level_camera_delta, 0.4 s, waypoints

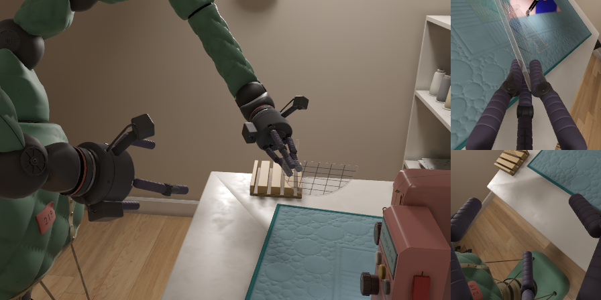R -106 314 644, 55 43 72, 80 -1 -60, 102. L 135 382 844, 30 35 -89, -35 -83 -44, 11. Camera 542, 0 38 93, 100 0 0

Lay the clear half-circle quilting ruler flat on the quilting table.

R500500500500500500501 L506568422476461530489
